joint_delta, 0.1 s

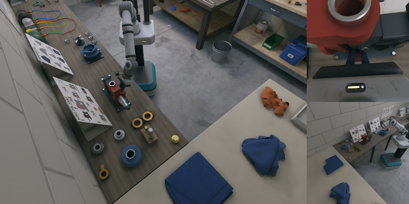R joints -2 52 81 -52 39 98, 768 -81 86, 32 -49 -81, -83 -55 0, 16. Torso joints 503. Base. Camera 1526 152 1059, -55 1 -84, 5 100 -2

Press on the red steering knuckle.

R502500498502500496532 B500500500
